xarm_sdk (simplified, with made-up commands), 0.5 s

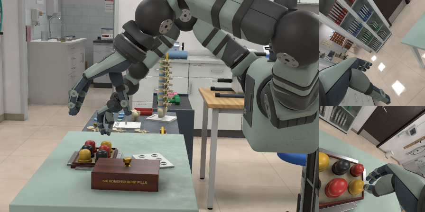R 565 -319 86, -2 -1 -100, 79 -61 -1, 9, tips 13 28 104, 20 50 106, 5 50 105, -8 34 56. L 468 378 309, 0 0 -100, -100 0 0, 81, tips 13 10 103, 18 -89 104, 3 -89 105, -11 -90 102. Base. Camera 329 1215 482, 3 -98 -19, -100 -4 3
right.set_servo_cartesian([565.4, -318.5, 86.2, -179.6, 0.9, 52.5])
right.set_gripper_position(97)
right.move_thumb(12.7, 28.5, 104.4)
right.move_index(19.7, 50.3, 105.6)
right.move_middle(5.2, 50.2, 105.1)
right.move_ring(-8.5, 34.0, 55.5)
left.set_servo_cartesian([467.6, 377.5, 308.9, 179.9, 0.0, -90.0])
left.set_gripper_position(850)
left.move_thumb(12.6, 10.3, 103.3)
left.move_index(17.7, -89.0, 104.3)
left.move_middle(3.4, -89.5, 105.3)
left.move_ring(-10.6, -90.1, 102.1)
base.move(0.0, 0.0, 0.0)

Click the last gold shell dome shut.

right.set_servo_cartesian([609.0, -273.4, 95.9, -179.5, 1.0, 52.5])
right.set_gripper_position(393)
right.move_thumb(12.6, 12.6, 104.5)
right.move_index(19.7, 65.5, 105.6)
right.move_middle(5.2, 66.0, 105.0)
right.move_ring(-8.5, 34.0, 55.3)
left.set_servo_cartesian([468.1, 377.6, 308.5, 179.9, -0.1, -90.0])
base.move(-0.1, 0.0, 0.0)
